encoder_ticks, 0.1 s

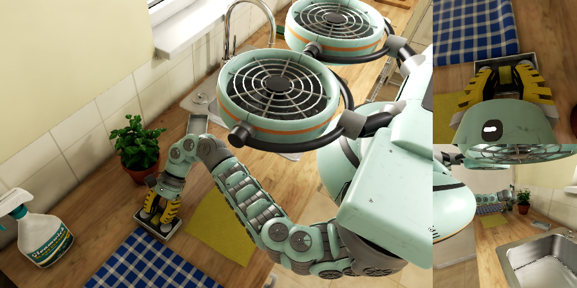R joints 60 25 28 5 59 -38 84, 343 -461 945, 71 1 -71, 0 -100 -1, 31. Torso joints 576. Camera 600 -97 1725, -55 -36 -76, -56 83 1
2728,2331,2367,2108,2720,1614,2998,31,576

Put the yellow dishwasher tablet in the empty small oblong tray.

2728,2330,2366,2108,2720,1614,2998,29,576
